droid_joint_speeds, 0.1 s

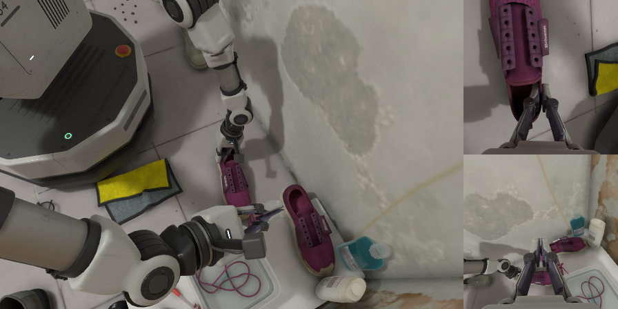R joints 138 19 96 89 -41 67, 703 -228 478, 64 65 -42, 54 -76 -36, 2. L joints 95 -21 72 45 -31 -80, 541 2 60, -12 -31 -94, -85 -46 26, 4. Torso joints 30. Camera 648 -360 947, -8 40 -91, 95 32 5

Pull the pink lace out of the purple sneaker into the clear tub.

[0.00, 0.00, 0.00, 0.00, 0.00, 0.00, 1.00, 0.00, 0.00, 0.00, 0.00, 0.00, 0.00, 1.00, 0.000]
